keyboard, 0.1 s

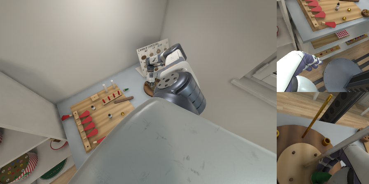R 132 705 593, 4 99 12, 5 12 -99, 25, tips 15 26 125, 24 66 125, 7 65 126, -10 42 60, -22 40 54. L -262 515 -301, 68 74 1, 41 -37 -83, 96, tips 15 12 123, 21 -106 124, 4 -106 125, -13 -107 122, -28 -104 102. Base. Head -58 55. Camera 1521, 0 82 57, 100 0 0

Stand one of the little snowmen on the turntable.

R> z6 ring 0 1 2 little 0 0 1
